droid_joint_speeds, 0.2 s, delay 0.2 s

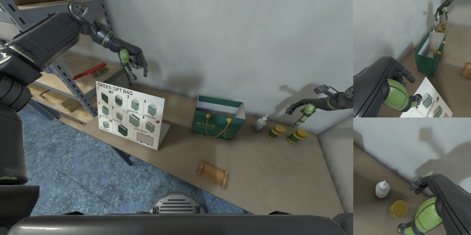R joints 63 79 -63 68 91 -61 7, 480 -586 963, -12 21 -97, 94 -29 -18, 75, tips 15 2 124, 24 92 125, 6 91 125, -10 40 66, -21 39 60. L joints 101 38 -84 64 130 -82 -20, 535 146 1162, -37 -22 -90, -53 85 1, 15, tips 15 -26 125, 15 -68 126, 6 -44 74, -10 -40 66, -21 -39 59. Torso joints 449. Base. Head 0 50. Camera 101 -2 1414, 64 0 -77, 0 -100 0

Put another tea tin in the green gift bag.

[-0.03, 0.01, -0.02, 0.03, -0.04, 0.05, 0.08, 0.22, 0.000, 0.000, 0.000, 0.000, 0.000, 0.000, 0.000, 0.000, 0.000, 0.000, 0.000, 0.000, 0.000, 0.000, 0.000, 0.00, 0.00, 0.00, 0.01, 0.00, 0.00, 0.00, 0.84, 0.000, 0.000, 0.000, 0.000, 0.000, 0.000, 0.000, 0.000, 0.000, 0.000, 0.000, 0.000, 0.000, 0.000, 0.000, 0.000, 0.000, 0.000, 0.00, 0.00, 0.00]
